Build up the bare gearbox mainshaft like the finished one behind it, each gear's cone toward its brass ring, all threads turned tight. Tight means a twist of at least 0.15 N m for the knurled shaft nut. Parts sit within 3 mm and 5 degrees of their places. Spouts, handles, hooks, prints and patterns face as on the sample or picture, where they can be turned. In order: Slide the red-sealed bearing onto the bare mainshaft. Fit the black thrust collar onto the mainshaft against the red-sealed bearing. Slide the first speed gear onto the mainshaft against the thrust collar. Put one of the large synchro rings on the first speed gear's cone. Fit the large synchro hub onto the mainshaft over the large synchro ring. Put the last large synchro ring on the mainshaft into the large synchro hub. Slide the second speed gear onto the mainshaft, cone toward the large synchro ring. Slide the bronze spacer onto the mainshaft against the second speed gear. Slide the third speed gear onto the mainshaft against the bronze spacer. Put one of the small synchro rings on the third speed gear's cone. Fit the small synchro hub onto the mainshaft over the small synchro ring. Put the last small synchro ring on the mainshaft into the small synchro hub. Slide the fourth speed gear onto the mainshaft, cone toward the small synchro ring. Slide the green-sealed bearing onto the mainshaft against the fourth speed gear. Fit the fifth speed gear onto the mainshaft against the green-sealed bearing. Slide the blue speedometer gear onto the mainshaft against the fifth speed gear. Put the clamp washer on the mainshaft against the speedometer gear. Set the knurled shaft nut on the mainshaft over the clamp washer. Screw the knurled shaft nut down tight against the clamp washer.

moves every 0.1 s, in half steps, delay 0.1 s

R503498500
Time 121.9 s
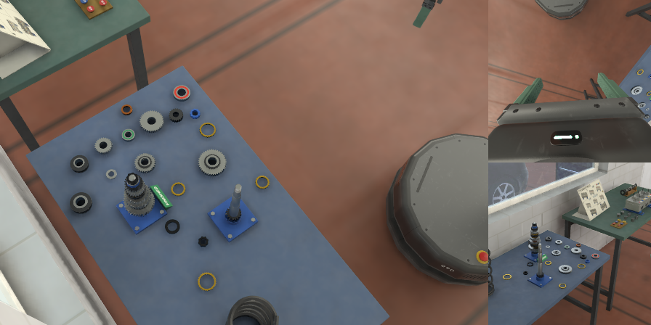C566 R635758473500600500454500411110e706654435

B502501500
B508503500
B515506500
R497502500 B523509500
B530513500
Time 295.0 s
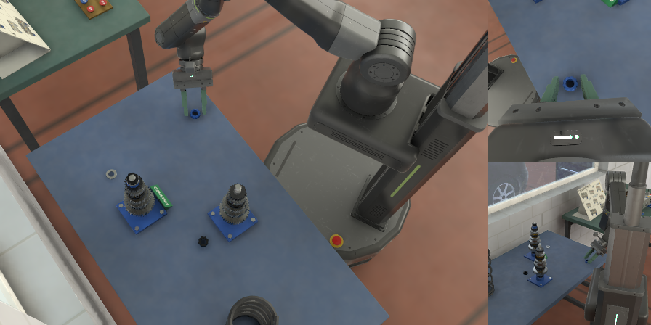C566 R493847442509571430401500487042e511716465

hold
hold
R502498501500500500473
hold
hold
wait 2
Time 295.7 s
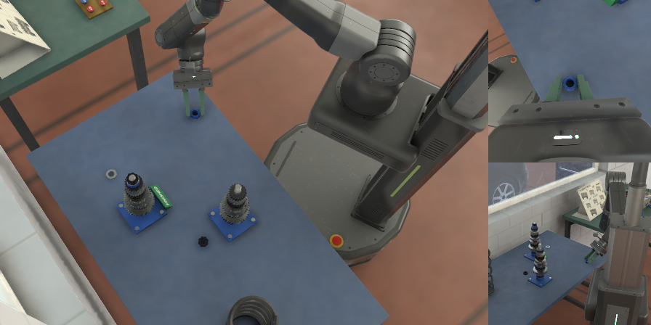C566 R493848442509571430401500487030e511717465

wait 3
R501488498
R501470498
R504446495
R509428486
R514420467
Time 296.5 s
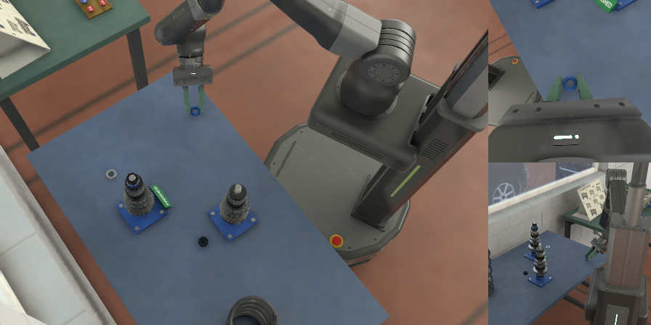C566 R493842441509571430401500487029e513711464

R519420448
R524428435
R528438427
R529442423
R529440423
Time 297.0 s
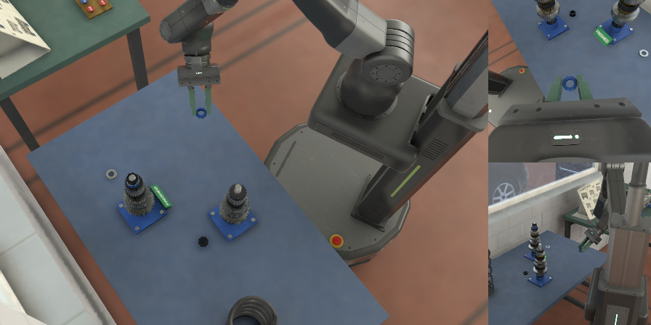C566 R498821426509571430401500487029e523692452

R529440423
R529442423
R529442423
R530440424
R530440424
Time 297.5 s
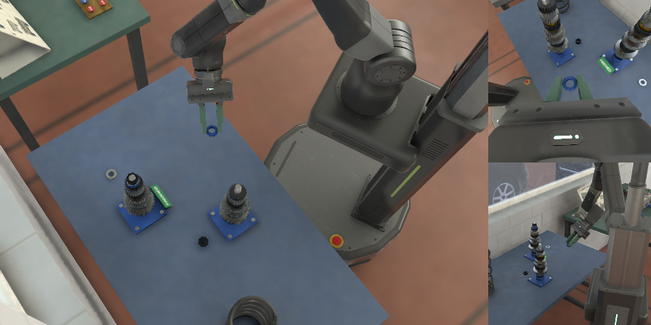C566 R506805405509571430401500487029e536677437

R529442426
R528442425
R529444423
R533454418
R532468416
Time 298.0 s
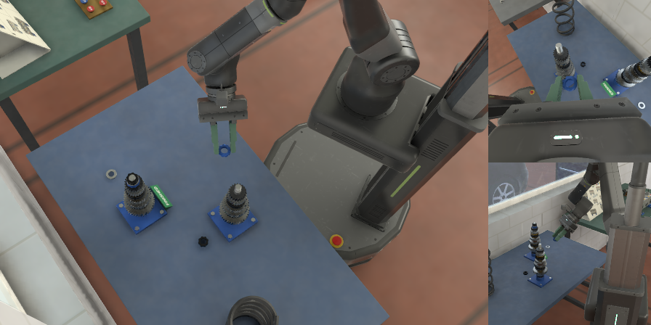C566 R514790383509571430401500487029e553665425

R529486423
R525498438
R517502457
R512502476
R506500489
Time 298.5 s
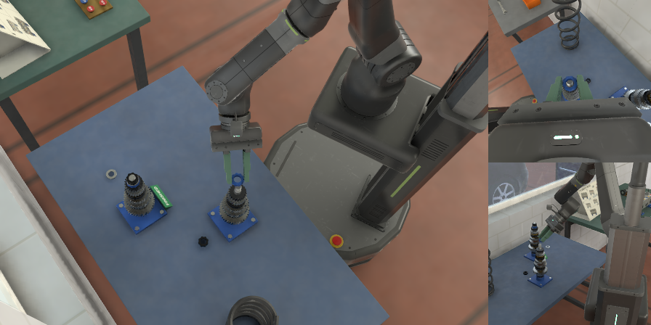C566 R521786364509571430401500487029e561663417

hold
hold
hold
hold
R502510501
R502524501
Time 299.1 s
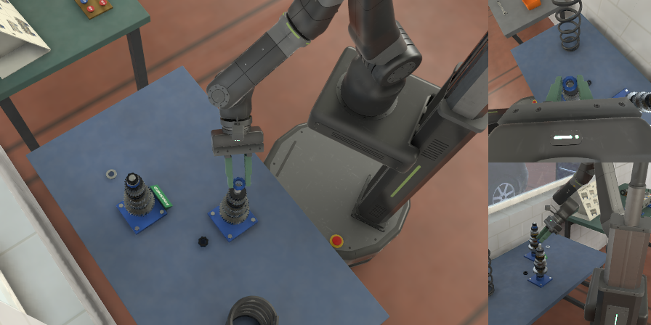C566 R521786362509571430401500487029e561663416

R502532501
R502534501
R502528501
R501524498
R503520497
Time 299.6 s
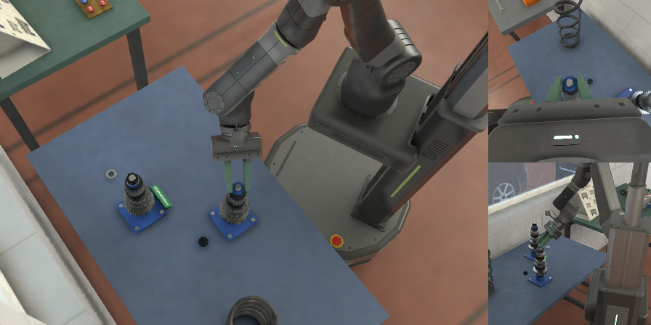C566 R521794362509571430401500487029e555667414

R503516497
R503516497
R503522497
R503518497
R503520497
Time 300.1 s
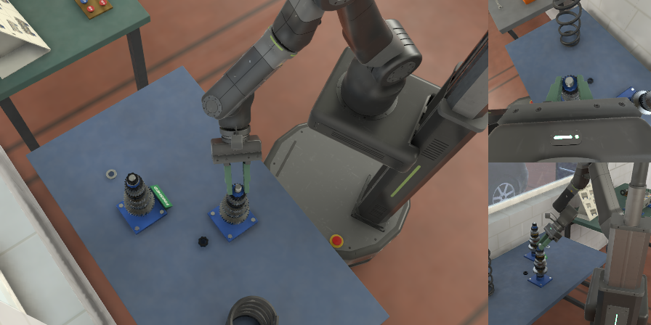C566 R521797362509571430401500487029e552669413

hold
hold
R503510497
R503502497503500500512
R503500497
